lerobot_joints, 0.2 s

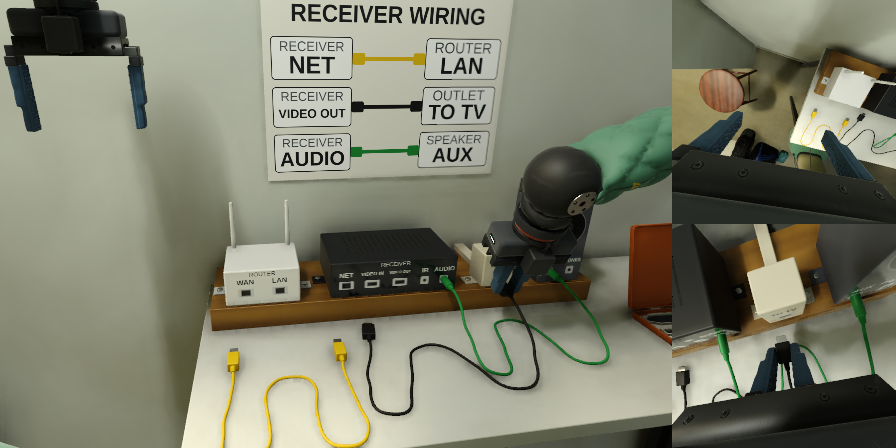R joints 118 38 -114 132 -103 75 -77, 621 -78 873, 41 -4 -91, -12 -99 -1, 19. L joints 146 63 -126 99 115 -101 31, 684 494 1130, 0 0 -100, 0 -100 0, 110. Torso joints 469. Camera 62 329 1213, 91 -22 -36, -23 -97 1
{"right_j1.pos": 118.1, "right_j2.pos": 37.6, "right_j3.pos": -113.6, "right_j4.pos": 132.3, "right_j5.pos": -102.8, "right_j6.pos": 74.7, "right_j7.pos": -77.5, "right_grip.pos": 17, "left_j1.pos": 146.0, "left_j2.pos": 63.3, "left_j3.pos": -126.4, "left_j4.pos": 99.3, "left_j5.pos": 114.5, "left_j6.pos": -101.2, "left_j7.pos": 30.8, "left_grip.pos": 100, "t1.pos": 468.8}

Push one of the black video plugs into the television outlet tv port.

{"right_j1.pos": 118.2, "right_j2.pos": 38.9, "right_j3.pos": -114.0, "right_j4.pos": 132.0, "right_j5.pos": -103.3, "right_j6.pos": 74.0, "right_j7.pos": -81.4, "right_grip.pos": 0, "left_j1.pos": 145.9, "left_j2.pos": 63.4, "left_j3.pos": -126.4, "left_j4.pos": 99.3, "left_j5.pos": 114.5, "left_j6.pos": -101.3, "left_j7.pos": 30.7, "left_grip.pos": 100, "t1.pos": 468.9}
